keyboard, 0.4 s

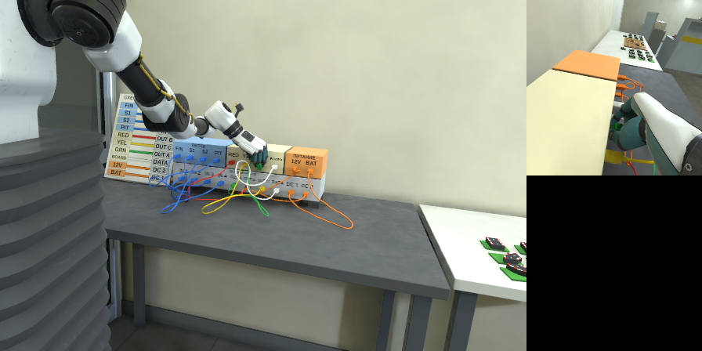R 1 252 1267, 21 89 41, 90 -1 -43, 0, tips 11 38 123, 16 57 125, 7 45 62, -10 43 56, -22 42 51. Base. Camera 395, 1 23 97, 100 -6 0

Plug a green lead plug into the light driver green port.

> a1 f2 s2
